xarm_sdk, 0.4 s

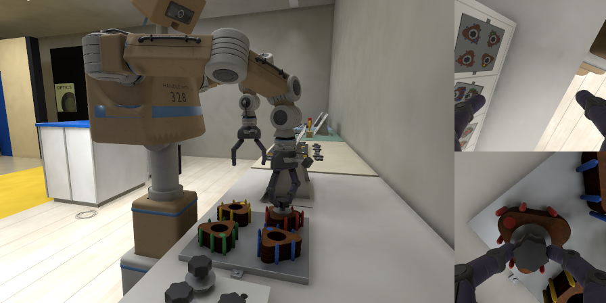R 436 -98 91, 0 0 -100, -63 -77 0, 31, tips 0 -24 146, 0 24 146. L 277 185 136, 0 0 -100, -92 -40 0, 102, tips 0 60 146, 0 -59 147. Base. Camera 484 -810 352, -28 94 -17, 96 29 0
right.set_servo_cartesian([436.5, -98.0, 91.0, -180.0, 0.0, -39.3])
right.set_gripper_position(211)
right.move_thumb(0.0, -23.5, 145.6)
right.move_index(0.0, 24.4, 145.9)
left.set_servo_cartesian([277.0, 185.0, 135.7, 179.9, -0.2, -66.5])
left.set_gripper_position(688)
left.move_thumb(0.0, 59.5, 146.1)
left.move_index(0.0, -59.1, 146.7)
base.move(0.0, 0.0, 0.0)

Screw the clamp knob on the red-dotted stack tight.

right.set_servo_cartesian([435.9, -97.5, 91.4, -180.2, -0.1, -91.7])
right.set_gripper_position(112)
right.move_thumb(0.0, -0.6, 136.7)
right.move_index(0.0, -7.9, 131.8)
left.set_servo_cartesian([277.0, 184.9, 135.7, 179.9, -0.1, -66.5])
left.move_thumb(0.0, 60.0, 146.1)
left.move_index(0.0, -60.0, 146.6)
